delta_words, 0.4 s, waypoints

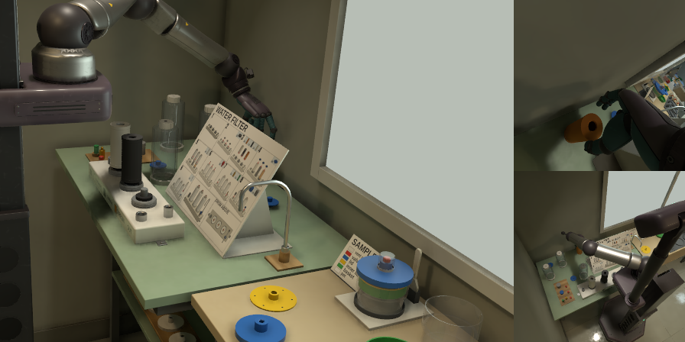R 51 598 1892, 0 100 0, 88 0 -47, 72, tips 15 3 125, 24 90 126, 7 91 126, -10 40 66, -21 39 60. Base. Camera 744, 3 35 94, 100 -8 0

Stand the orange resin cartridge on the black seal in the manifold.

R left 2 down 20 open 1i500500500m500500500r500500500l500500500 B500500500
